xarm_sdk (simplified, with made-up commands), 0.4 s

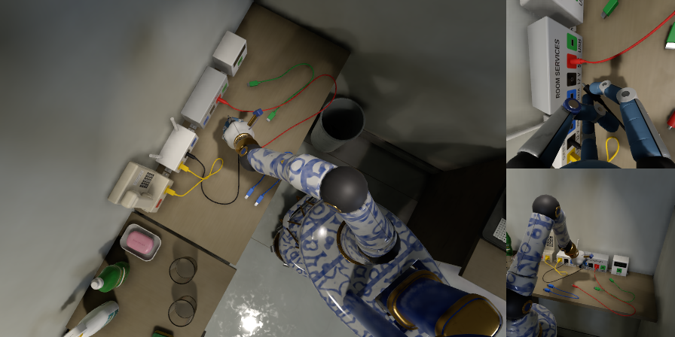R 605 75 85, 62 -15 -77, -76 17 -63, 18, tips 0 29 102, 11 1 145, -11 1 145. Base. Camera 332 203 1360, 9 -7 -99, -64 -77 -1
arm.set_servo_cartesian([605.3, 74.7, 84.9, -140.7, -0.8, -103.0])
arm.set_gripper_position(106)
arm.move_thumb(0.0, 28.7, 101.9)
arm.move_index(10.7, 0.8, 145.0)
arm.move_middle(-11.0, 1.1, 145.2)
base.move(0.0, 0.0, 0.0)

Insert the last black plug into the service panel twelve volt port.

arm.set_servo_cartesian([626.6, 71.5, 58.5, -141.8, -0.8, -76.2])
arm.set_gripper_position(18)
arm.move_thumb(0.0, 28.8, 102.8)
arm.move_index(-5.3, -0.3, 136.9)
arm.move_middle(5.9, -1.1, 136.6)
base.move(0.1, 0.0, 0.0)
